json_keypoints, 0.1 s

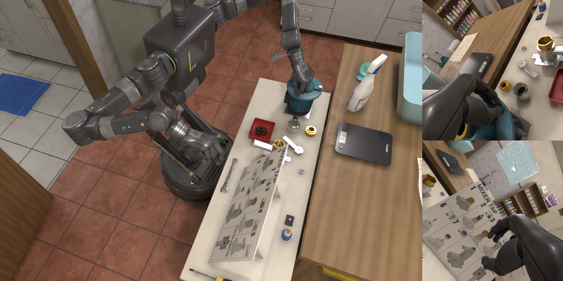R 385 -392 1072, 43 -20 -88, 86 41 32, 35, tips 15 22 125, 24 72 126, 6 72 125, -10 40 66, -21 39 60. L 485 150 974, 0 1 -100, -92 39 0, 4, tips 18 -37 125, 24 -57 125, 6 -57 125, -10 -40 60, -21 -40 54. Base. Camera 708 -831 1976, -33 46 -82, 85 53 -4
{"right": {"points": [334.0, -368.3, 1177.8, 361.4, -403.3, 1062.9, 408.8, -380.7, 1080.7], "thumb": [15.0, 21.6, 124.6], "index": [23.6, 72.1, 125.8], "middle": [6.3, 71.9, 125.1], "ring": [-9.8, 40.1, 66.2], "little": [-21.1, 38.7, 59.7]}, "left": {"points": [485.4, 149.4, 1094.4, 474.0, 155.0, 974.5, 496.4, 145.5, 974.4], "thumb": [17.8, -37.2, 125.0], "index": [23.7, -56.6, 125.4], "middle": [6.0, -56.5, 124.8], "ring": [-10.0, -40.3, 59.7], "little": [-21.1, -40.4, 53.9]}, "base": [0.0, 0.0, 0.000]}

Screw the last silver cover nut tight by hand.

{"right": {"points": [334.1, -368.5, 1178.1, 361.4, -403.5, 1063.2, 409.0, -380.9, 1081.0], "thumb": [15.2, 21.2, 124.5], "index": [23.6, 72.1, 125.7], "middle": [6.2, 71.2, 125.0], "ring": [-9.8, 40.2, 66.2], "little": [-20.8, 38.6, 59.8]}, "left": {"points": [485.7, 150.5, 1093.6, 478.7, 157.3, 973.6, 493.0, 143.3, 973.6], "thumb": [13.8, -45.0, 122.1], "index": [22.7, -52.2, 124.2], "middle": [6.1, -54.2, 123.9], "ring": [-10.1, -41.2, 58.0], "little": [-20.4, -40.5, 53.6]}}
